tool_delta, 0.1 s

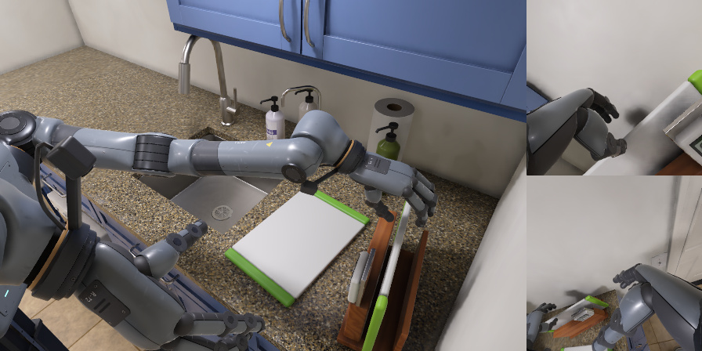R -62 323 211, 56 55 62, 46 42 -79, 96, tips 17 -13 122, 29 106 124, 6 107 125, -18 107 121. L 231 489 437, 44 90 -8, -78 42 46, 40, tips 17 -20 123, 26 -76 124, 6 -78 124, -15 -74 121. Camera 764, -3 65 76, 100 5 0

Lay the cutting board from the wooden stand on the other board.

R500500500 L503508523498500499493t500497500i500504500m500504500r500505500
